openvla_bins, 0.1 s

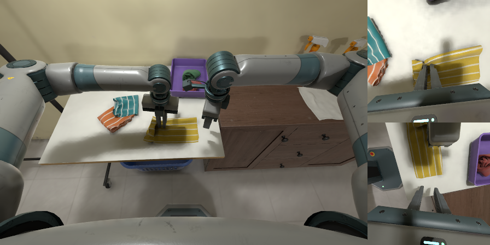R 93 -7 624, 0 46 89, 26 -86 45, 34. L -96 9 715, -8 55 83, 100 9 4, 10. Base. Head 0 56. Camera 1445, 0 -56 -83

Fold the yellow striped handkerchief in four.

128 128 128 128 128 128 69 126 128 128 128 128 128 31 128 128 128 128 128
